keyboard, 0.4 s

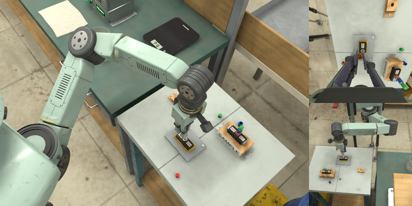R 101 778 387, -1 100 0, 79 1 62, 14. Base. Camera 884, 1 85 53, 100 -1 0

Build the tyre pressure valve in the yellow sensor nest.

> d9 f4 s1 x14
